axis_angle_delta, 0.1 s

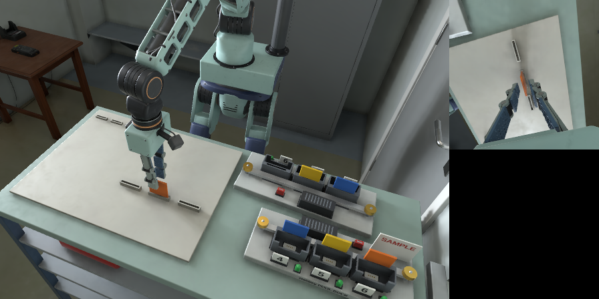R 593 -28 976, 0 1 -100, 100 -4 0, 27. Base. Camera 1070 284 1616, -69 -20 -70, -32 95 5

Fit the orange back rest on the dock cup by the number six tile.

position: -0.1 0.1 -0.2; rotation: -0.53 -0.82 -0.23 0.2
base: 0.0 0.0 0.0
